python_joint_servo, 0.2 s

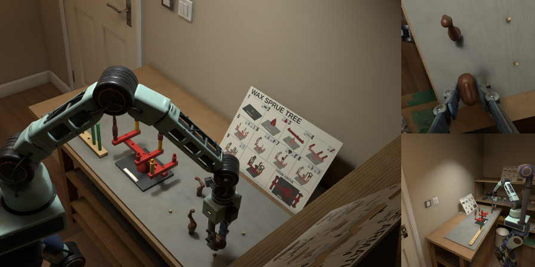R joints 34 42 -3 90 2 47 -137, 474 -327 98, 0 -1 -100, 99 16 0, 34. Torso joints 369. Base. Camera -68 -945 1164, 45 63 -63, 85 -53 8
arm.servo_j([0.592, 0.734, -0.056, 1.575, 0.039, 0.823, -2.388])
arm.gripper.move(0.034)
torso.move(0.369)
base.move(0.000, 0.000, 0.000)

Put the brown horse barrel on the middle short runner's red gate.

arm.servo_j([0.578, 0.664, -0.063, 1.574, 0.038, 0.900, -2.380])
arm.gripper.move(0.000)
